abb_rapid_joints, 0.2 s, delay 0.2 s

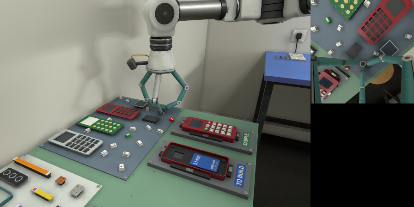R joints 87 19 -88 84 -98 88 -64, 543 37 797, -1 0 -100, 63 -78 0, 27, tips 0 -20 167, 17 10 167, -17 10 167. Torso joints 277. Base. Camera 117 402 1105, 70 -57 -43, -63 -78 -1
MoveAbsJ [86.7,18.9,-88.1,83.5,-98.3,88.4,-64.4], vmax, fine, tool0;
g_MoveTo 26.8;
Set_thumb [0.0,-19.7,167.2];
Set_index [17.1,10.1,167.3];
Set_middle [-17.2,10.0,167.3];
Set_torso [276.6];
Set_base [0.0,0.0,0.0];

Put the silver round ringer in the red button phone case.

MoveAbsJ [86.5,18.9,-88.3,83.6,-98.8,88.0,-65.0], vmax, fine, tool0;
Set_thumb [0.0,-19.8,167.3];
Set_index [17.2,10.3,167.4];
Set_middle [-17.4,10.1,167.4];
Set_base [0.0,-0.1,0.0];
